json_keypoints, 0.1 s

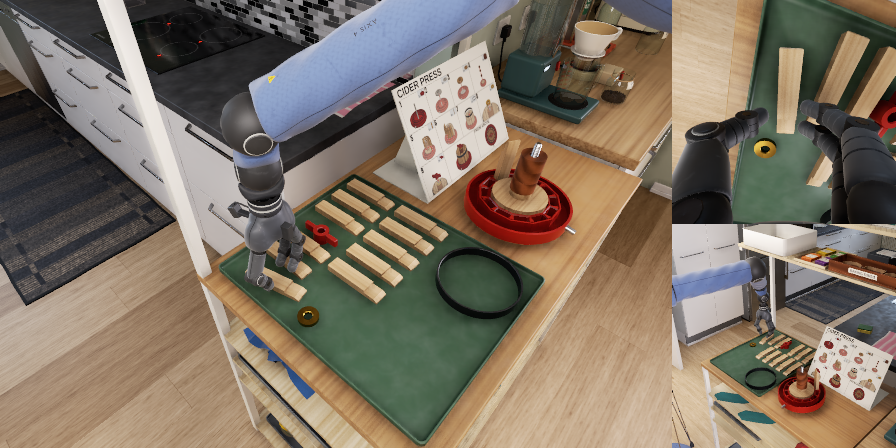R 838 104 61, 0 -1 -100, 46 -89 1, 40, tips 0 -32 176, 15 30 178, -15 31 178. Base. Camera 296 295 736, 61 -38 -69, -53 -85 -1
{"arm": {"points": [838.6, 104.5, 181.2, 824.6, 130.1, 61.0, 852.1, 77.1, 61.4], "thumb": [0.0, -31.8, 176.2], "index": [15.2, 30.4, 178.0], "middle": [-15.2, 30.6, 177.7]}, "base": [0.0, 0.0, 0.000]}

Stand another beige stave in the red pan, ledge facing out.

{"arm": {"points": [838.2, 106.3, 171.9, 824.2, 131.9, 51.8, 851.6, 79.0, 52.1], "thumb": [0.0, -31.2, 176.1], "index": [15.2, 30.2, 178.0], "middle": [-15.2, 30.7, 177.6]}, "base": [0.0, -0.1, -0.001]}
